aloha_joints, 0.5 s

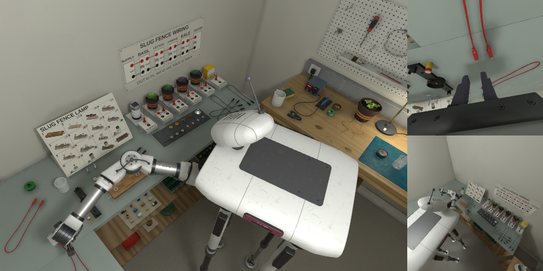R joints -19 105 -108 73 -102 88 -71, 721 466 926, 52 -16 -84, 29 96 0, 24. Torso joints 616. Base. Camera 51 642 2166, 24 -61 -76, -88 -46 9
[-0.338, 1.826, -1.877, 1.274, -1.780, 1.538, -1.240, 0.22, 0.616, 0.000, 0.000, 0.000]

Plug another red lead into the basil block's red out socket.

[-0.354, 1.811, -1.885, 1.254, -1.788, 1.531, -1.239, 0.22, 0.616, 0.000, 0.000, 0.000]
